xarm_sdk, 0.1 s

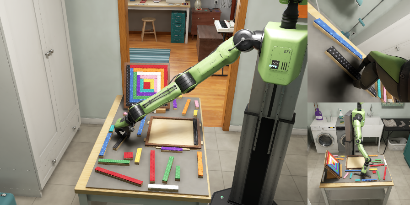R 331 -696 30, -32 -3 -95, 10 -100 0, 17, tips 15 25 124, 15 69 126, 6 44 74, -10 40 66. Base. Camera 1459 30 946, -79 -38 -47, -44 90 0
arm.set_servo_cartesian([330.8, -696.3, 29.6, -179.9, 18.8, 5.5])
arm.set_gripper_position(148)
arm.move_thumb(14.7, 24.6, 124.3)
arm.move_index(15.5, 68.9, 125.5)
arm.move_middle(5.8, 43.7, 74.3)
arm.move_ring(-10.2, 40.3, 65.7)
base.move(0.0, 0.0, 0.0)

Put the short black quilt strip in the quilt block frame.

arm.set_servo_cartesian([330.4, -696.6, 29.7, -179.9, 18.8, 5.5])
arm.set_gripper_position(89)
arm.move_thumb(14.7, 29.7, 124.3)
arm.move_index(14.5, 63.9, 125.5)
arm.move_middle(5.7, 43.9, 74.5)
arm.move_ring(-10.2, 40.4, 64.9)
